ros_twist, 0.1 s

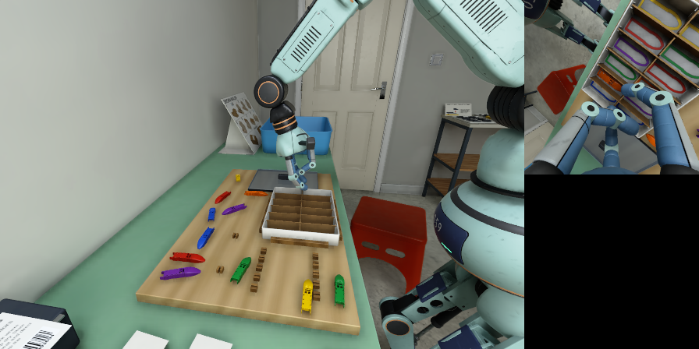R 399 -28 906, -39 -3 -92, 92 10 -39, 35, tips 0 27 106, 21 12 147, -21 12 147. Base. Camera 378 592 1181, 21 -90 -39, -97 -22 -2

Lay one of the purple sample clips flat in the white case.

twist: {linear: {x: 0.226, y: 0.042, z: 0.004}, angular: {x: 0.29, y: -0.47, z: 0.86}}
gripper: {position: 0.035}
thumb: {thumb_x: 0.000, thumb_y: 0.000, thumb_z: 0.000}
index: {index_x: 0.000, index_y: 0.000, index_z: 0.000}
middle: {middle_x: 0.000, middle_y: 0.000, middle_z: 0.000}
cmd_vel: {linear: {x: 0.000, y: 0.000}, angular: {z: 0.00}}
